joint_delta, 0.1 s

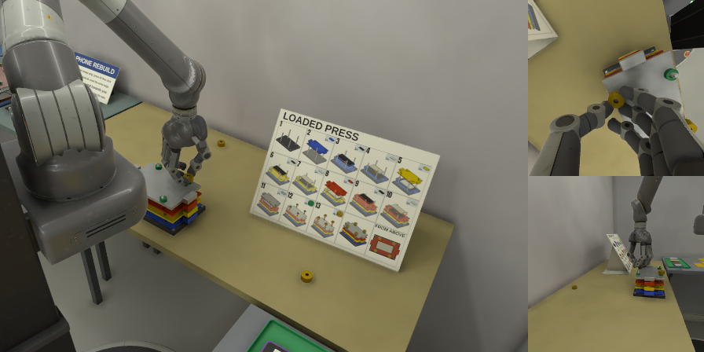R joints -77 52 -61 136 67 54 133, 398 147 114, 1 5 -100, -97 23 0, 8, tips 0 -17 174, 30 13 177, 0 14 176, -30 -3 172. Torso joints 856. Base. Camera -146 -646 794, 60 55 -58, 71 -70 7

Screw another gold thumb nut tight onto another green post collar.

R500498496504501500503492t500522489i500484493m500486494r500500500 B500500500
